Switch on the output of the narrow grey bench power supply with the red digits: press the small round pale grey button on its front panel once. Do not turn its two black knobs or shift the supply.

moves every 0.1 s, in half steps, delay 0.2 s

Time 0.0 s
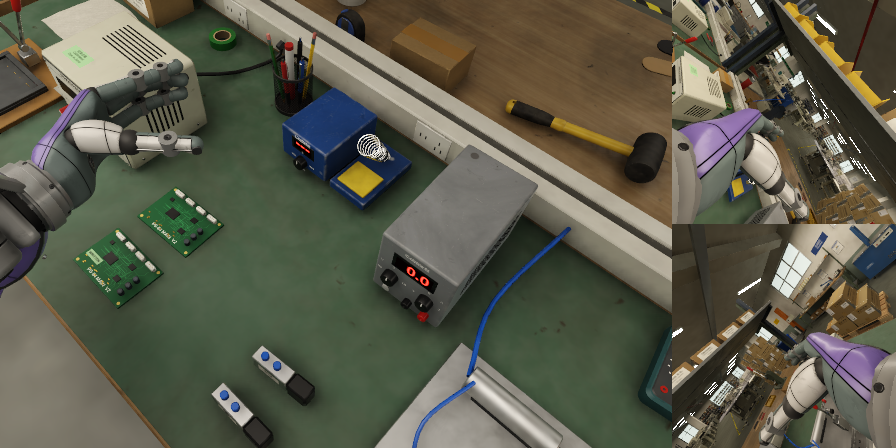C556 R500586230544502590589495456096t515488623i521606624m504606625r487607622e477611132 L470587337594498533533490406096t515512623i521394624m504394625r487393622e400641334

hold
Lt507496501i500497499m500499500
Lt537474501i501491496m500491499r500496499
Lt558443487i503475486m500478495r499487495
Lt551418467i505469479m500461483r497472485
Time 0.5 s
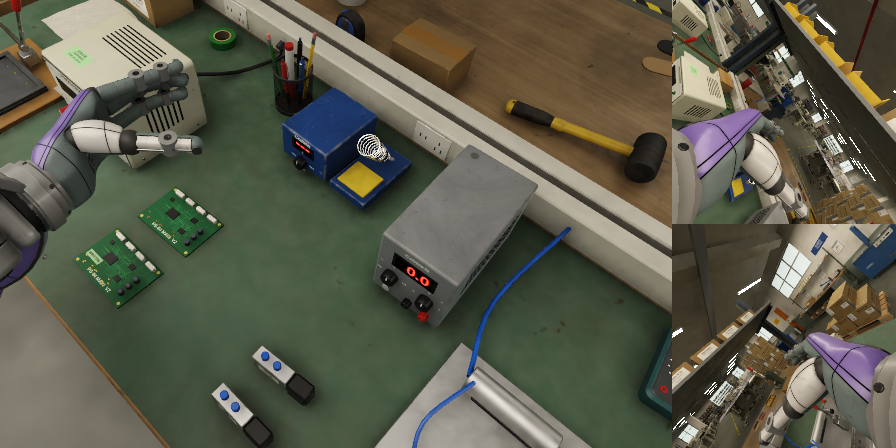C556 R500586230544502590590495456096t515488623i521606624m504606625r487607622e477611132 L470587337594498533533490406096t516511623i521394624m504394625r487393622e400641334

Lt512411453i505470475m500464479r496469480
L500500500t487437463i503485485r496478484
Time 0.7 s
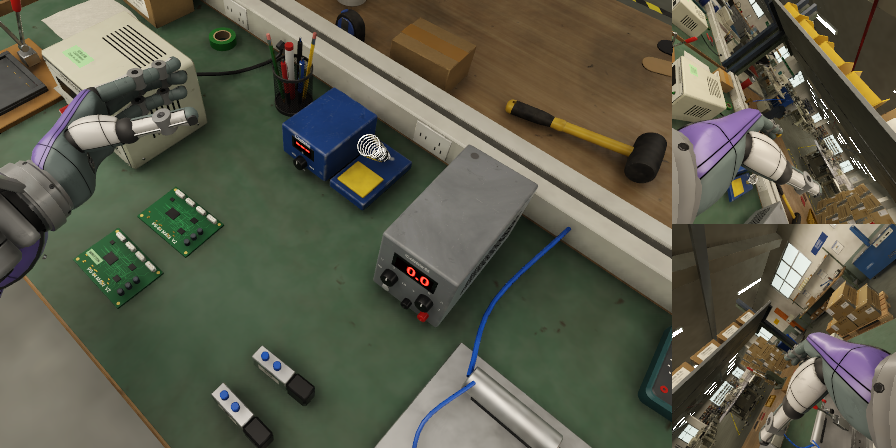C556 R500586230544502590590495456096t515488623i521606624m504606625r487607622e477611132 L470587337594498533533490406090t551490624i522386620m504384624r487388620e400641334

Lt479467481i501496496m501491491r498491492
Lt486490496i501498498m501499499
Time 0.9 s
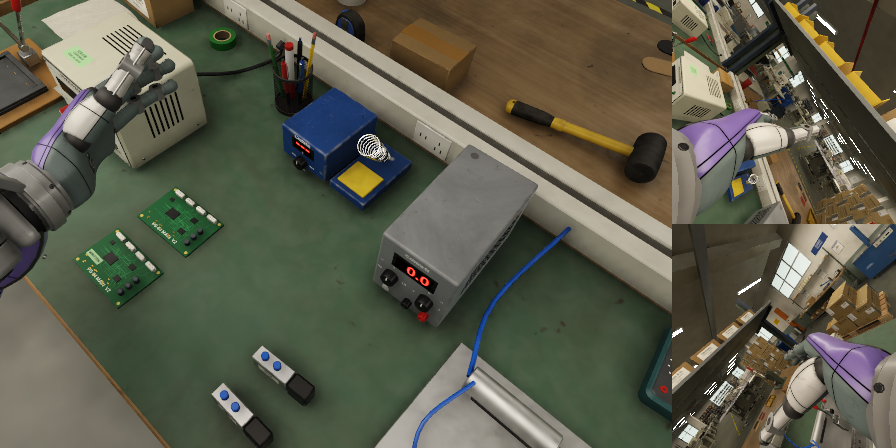C556 R500586230544502590590495456096t515488623i521606624m504606625r487607622e477611132 L470587337594498533533490406056t580431595i526363605m504356611r485367609e400641334

Lt492501505i501507506m500530519r500513510
Lt491511513i502519515m500585516r503561520
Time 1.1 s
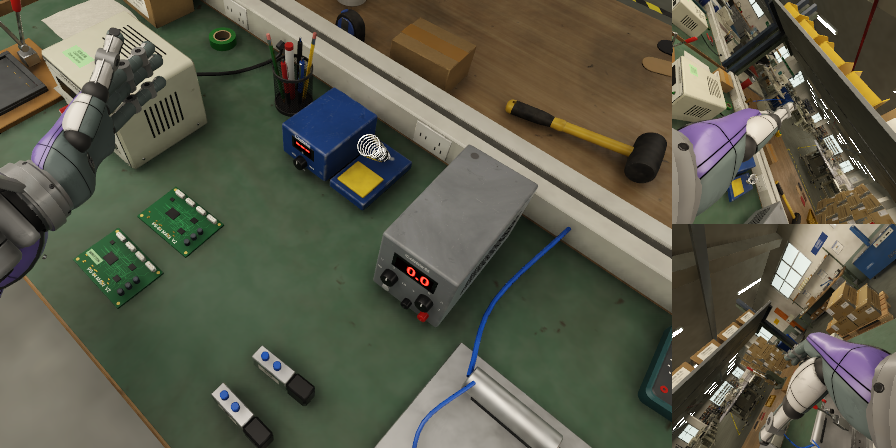C556 R500586230544502590590495456096t515488623i521606624m504606625r487607622e477611132 L470587337594498533533490406032t564401577i526360601m504348604r483358601e400641334

Lt485517516i502528519m501607475r506598491
Lt479518512i502520513m501578445r507587450
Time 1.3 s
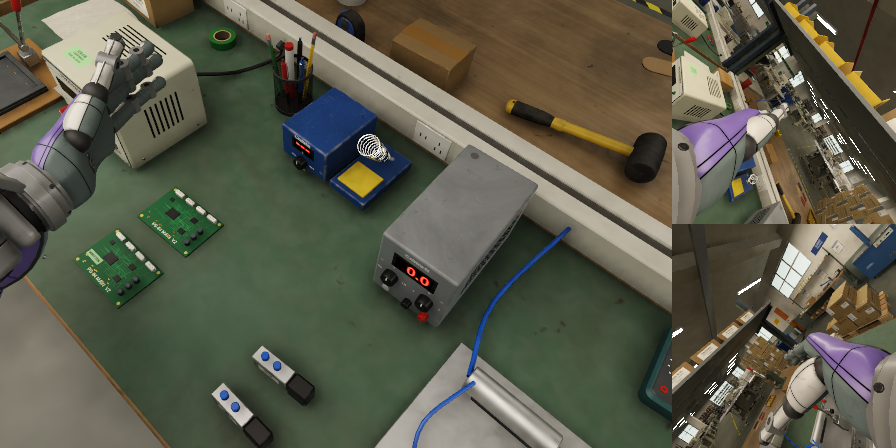C556 R500586230544502590590495456096t515488623i521606624m504606625r487607622e477611132 L470587337594498533533490406027t558399578i527360602m505354609r483360603e400641334

Lt482512506i500513506m501531449r504544439
Lt489505501i500506502
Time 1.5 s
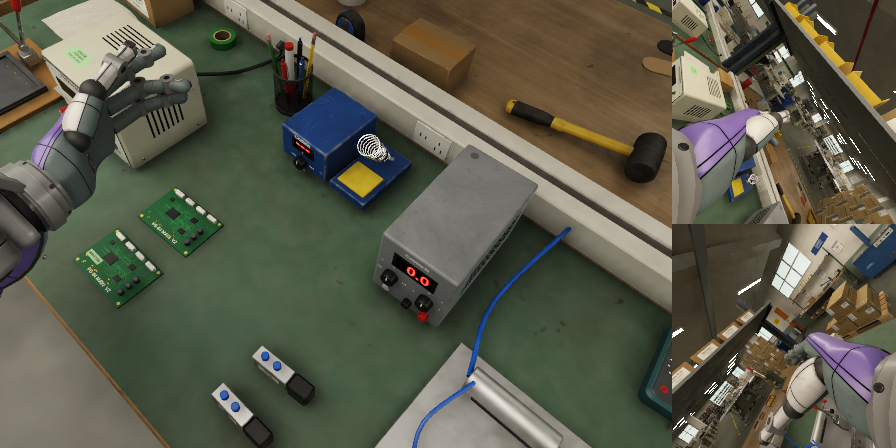C556 R500586230544502590590495456096t515488623i521606624m504606625r487607622e477611132 L470587337594498533533490406000t551409589i528377615m504430619r487418620e400641334

Lt497503501m500500493r500499488
Lt500503501m500499495
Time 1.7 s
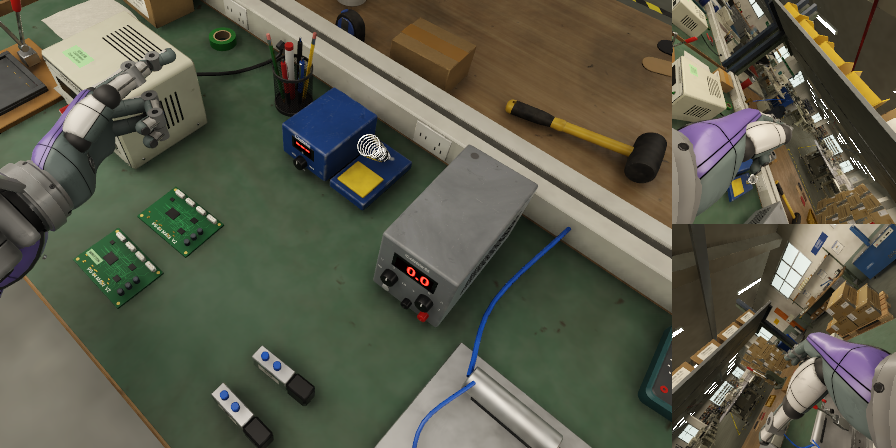C556 R500586230544502590590495456096t515488623i521606624m504606625r487607622e477611132 L470587337594498533533490406000t536418594i529387620m505460574r490463571e400641334

L507506498500502503500t501503501m500499496
L518516495501504508500t500502500
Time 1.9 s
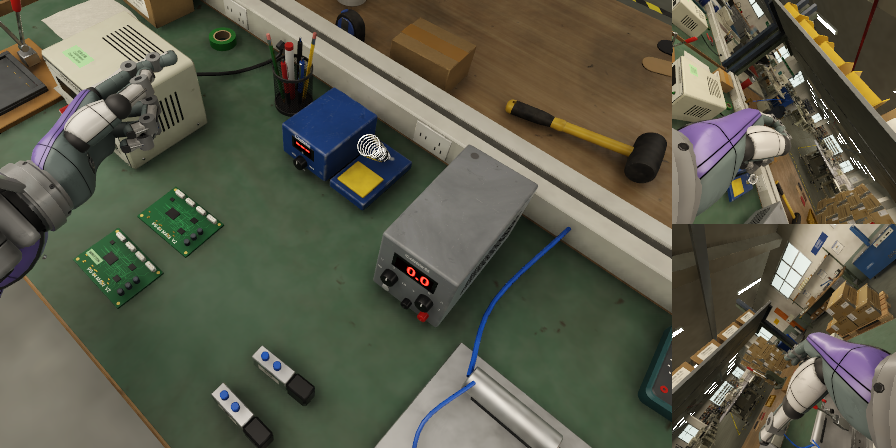C556 R500586230544502590590495456096t515488623i521606624m504606625r487607622e477611132 L470587337594498533533490406000t533419594i529390621m505461568r490462559e400641334

L533532490501506514500
L543546485501508520500
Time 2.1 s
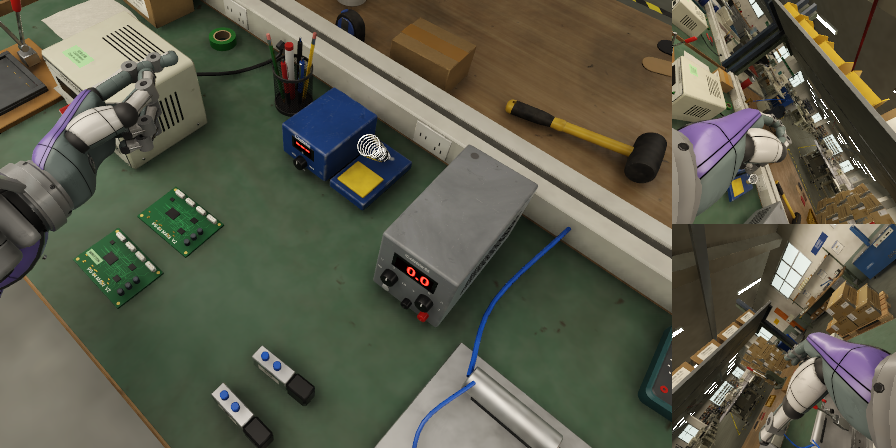C556 R500586230544502590590495456096t515488623i521606624m504606625r487607622e477611132 L471587336595499533532490406000t533422595i529390621m505460565r490462559e400641334

L550560480502510525500
L554572476502510528500
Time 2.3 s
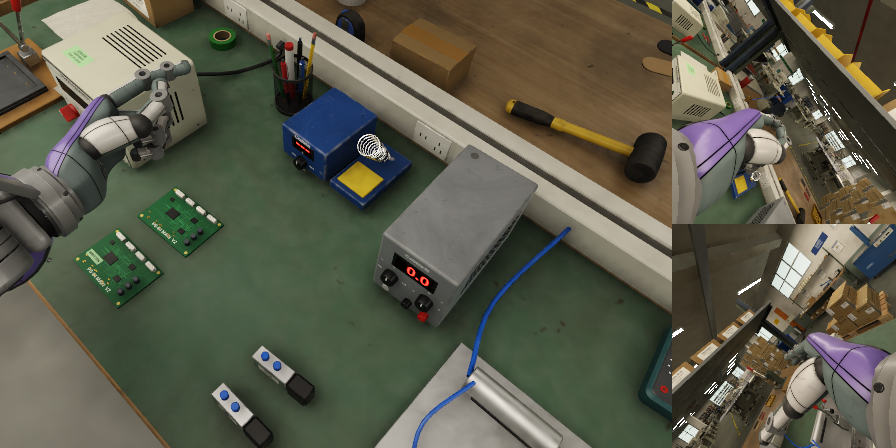C556 R500586230544502590590495456096t515488623i521606624m504606625r487607622e477611132 L474591335595503531531492405000t533422594i529390621m505460564r490462559e400640334

L554578473502512531500
L549582472502512531500
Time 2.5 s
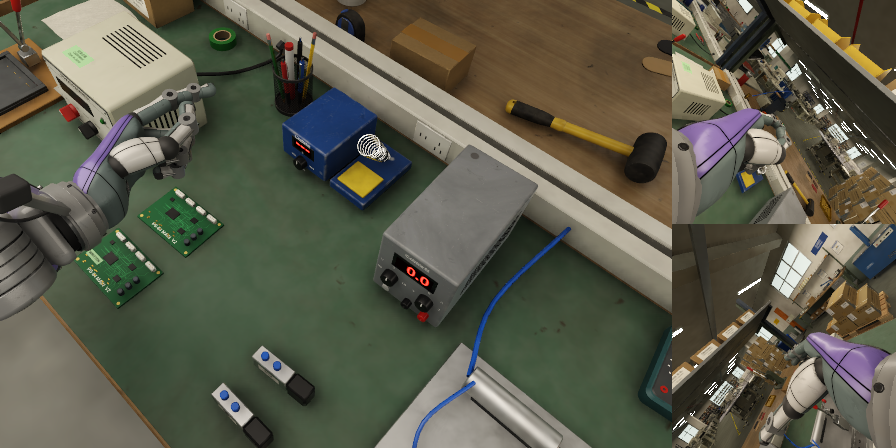C556 R500586230544502590590495456096t515488623i521606624m504606625r487607622e477611132 L479597333595512527528495404000t533422594i529390621m505460564r490462559e401640334

L546584472502512528500
L545584473502512528500
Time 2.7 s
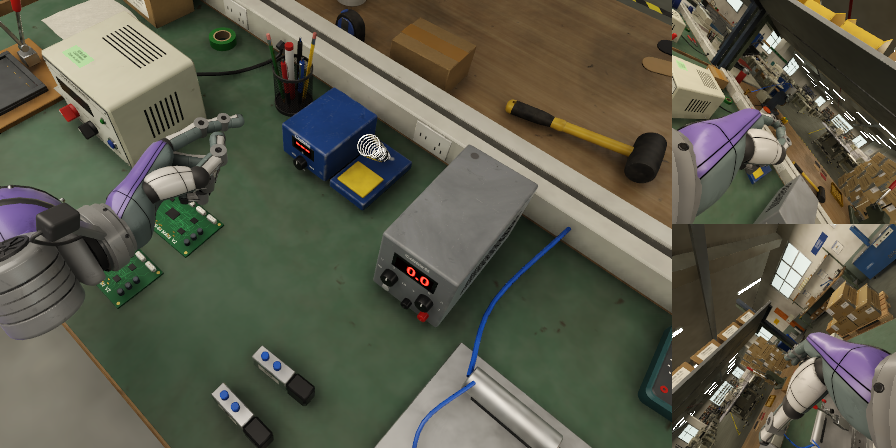C556 R500586230544502590590495456096t515488623i521606624m504606625r487607622e477611132 L485606330594523524525499403000t533422594i529390621m505460564r490462559e401639334

L545586473502512528500
L544588472502510528500
